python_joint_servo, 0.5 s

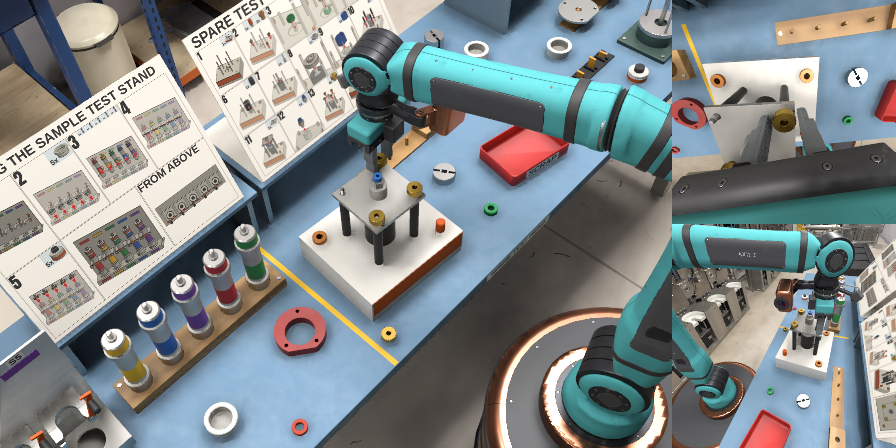R joints -1 -8 102 0 85 -170, 580 8 209, 0 0 -100, -16 -99 0, 33. Camera 134 782 1216, 35 -49 -80, -86 -50 -7
arm.servo_j([-0.014, -0.132, 1.786, 0.004, 1.487, -2.971])
arm.gripper.move(0.033)

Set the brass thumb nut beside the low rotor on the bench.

arm.servo_j([-0.014, -0.132, 1.786, 0.004, 1.487, -2.257])
